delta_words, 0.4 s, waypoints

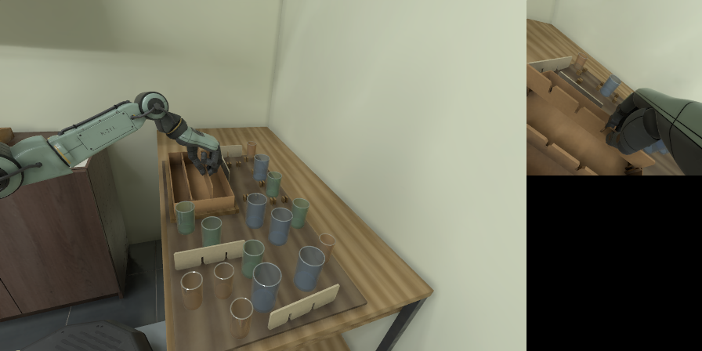R -146 426 737, 8 100 3, 92 -9 38, 0, tips 20 47 148, 30 65 149, 7 65 149, -13 52 68. Base. Camera 1331, 5 50 86, 99 -10 0

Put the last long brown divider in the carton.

R down 19 tipaway 0t502515494i499493497m500493496r500500500
